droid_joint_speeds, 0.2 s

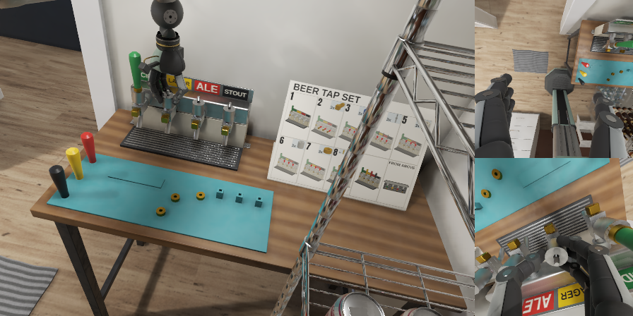R joints 86 28 -107 57 -72 7 51, 647 -279 181, -1 -1 -100, 34 94 -1, 29, tips 0 -20 145, 23 13 144, 0 26 147, -23 14 145. L joints 143 19 -128 93 -72 48 -115, 536 145 543, 0 0 -100, 0 -100 0, 126, tips 0 76 145, 23 -74 147, 0 -74 147, -23 -74 147. Torso joints 898. Base. Camera -111 -552 671, 75 5 -66, 17 -98 12

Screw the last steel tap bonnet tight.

[0.00, 0.03, 0.05, 0.07, -0.03, -0.06, 1.92, 0.89, 0.000, -0.006, 0.001, 0.000, 0.000, 0.000, 0.000, 0.005, 0.000, 0.000, 0.000, 0.000, 0.01, -0.01, 0.00, -0.02, -0.01, 0.02, -0.01, 0.00, 0.000, 0.000, 0.000, 0.000, 0.000, 0.000, 0.000, 0.000, 0.000, 0.000, 0.000, 0.000, -0.007, 0.000, 0.000, 0.00]
